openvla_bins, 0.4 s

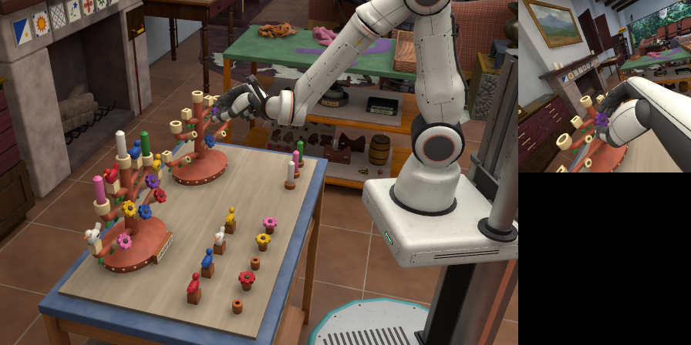R -118 -176 1496, -82 33 46, 17 -63 75, 29, tips 21 41 176, 34 92 178, 9 93 177, -14 60 79, -31 60 72. Base. Camera 879, 3 -85 -52

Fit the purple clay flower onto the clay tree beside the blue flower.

149 120 169 72 175 179 27 128 128 128 128 128 128 128 128 128 128 128 128 128 128 128 128 128 128
